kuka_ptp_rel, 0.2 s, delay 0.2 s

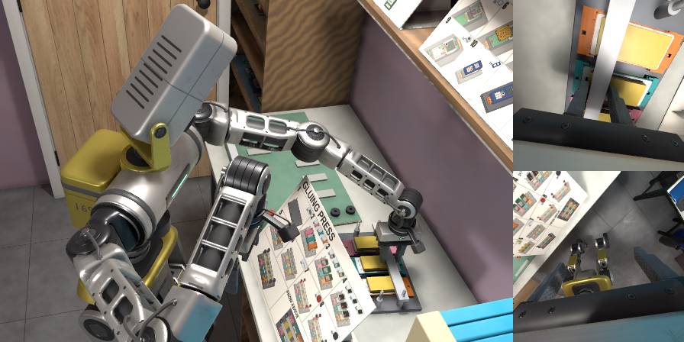R joints 108 41 -64 117 -59 115 -94, 307 -150 419, 0 0 -100, 0 -100 0, 110. L joints 79 24 -103 36 -82 72 -54, 596 288 59, 0 0 -100, -91 -41 0, 32. Torso joints 462. Base. Camera 492 -769 1211, -20 72 -66, 95 31 5

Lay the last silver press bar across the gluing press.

L: PTP_REL {A1 4.25, A2 3.15, A3 0.15, A4 5.98, A5 -0.27, A6 3.30, A7 2.89}
L: GRIP(35.5)
